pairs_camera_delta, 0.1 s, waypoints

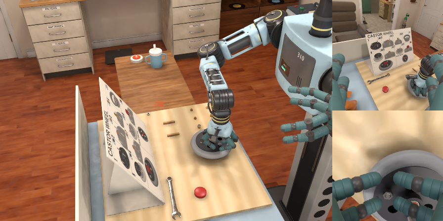R 192 137 1232, 5 79 62, -93 -19 31, 13, tips 19 -15 109, 19 14 109, -19 14 109, -19 -15 109. L 289 7 775, -87 1 49, 36 -67 65, 112, tips 19 66 131, 19 -66 131, -19 -66 131, -19 66 131. Base. Camera 942, -4 -79 -62

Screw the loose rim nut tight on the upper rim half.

R: position x=+17 y=-1 z=+1 rotation rx=-2.4 ry=-43.8 rz=-34.3 grip=+1 thumb thumb_x=+0 thumb_y=+0 thumb_z=+0 index index_x=+0 index_y=+0 index_z=+0 middle middle_x=+0 middle_y=-1 middle_z=+0 ring ring_x=+0 ring_y=+0 ring_z=+0 | L: position x=+0 y=+0 z=+0 rotation rx=-0.1 ry=+0.0 rz=+0.0 | base forward=+0 left=+0 turn_left=+0.1
